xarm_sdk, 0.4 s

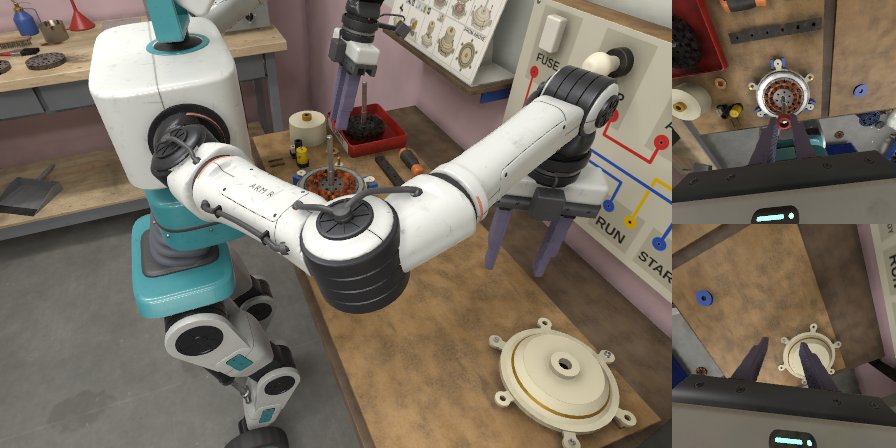R 458 -452 180, 0 0 -100, 83 -56 0, 58. L 347 -8 219, -24 1 -97, -2 -100 0, 24. Base. Camera 68 -761 649, 25 70 -67, 94 -35 -2
right.set_servo_cartesian([458.0, -452.4, 179.9, 179.9, -0.3, 55.8])
right.set_gripper_position(383)
left.set_servo_cartesian([347.4, -8.1, 219.3, -180.0, 13.6, -1.3])
left.set_gripper_position(158)
base.move(0.0, 0.0, 0.0)

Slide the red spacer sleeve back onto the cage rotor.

right.set_servo_cartesian([484.2, -540.0, 157.8, 179.7, -0.2, 38.8])
left.set_servo_cartesian([347.5, -7.9, 219.2, -180.0, 13.7, -1.3])
left.set_gripper_position(0)
base.move(-0.1, 0.0, 0.0)
